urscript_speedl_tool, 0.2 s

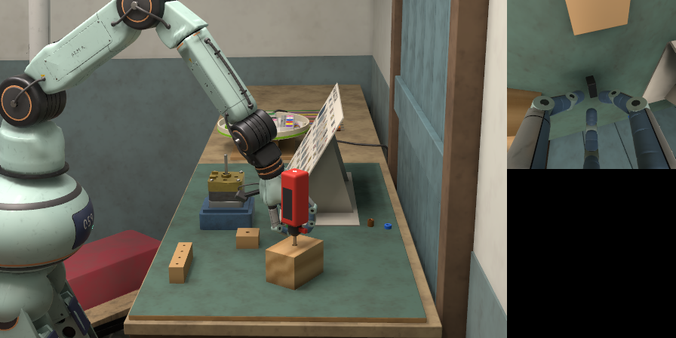R 83 634 1601, 37 92 12, 63 -34 70, 25, tips 0 -21 146, 17 11 146, -17 10 145. Base. Camera 693, -1 29 96, 100 2 0

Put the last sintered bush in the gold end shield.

speedl(in_tool([-0.001, 0.001, -0.047, 0.00, 0.00, 0.00]), a=5)
rq_move(206)
set_thumb([0.000, 0.000, 0.000])
set_index([0.000, 0.000, 0.000])
set_middle([0.000, 0.000, 0.000])
set_base([0.000, 0.000, 0.00])
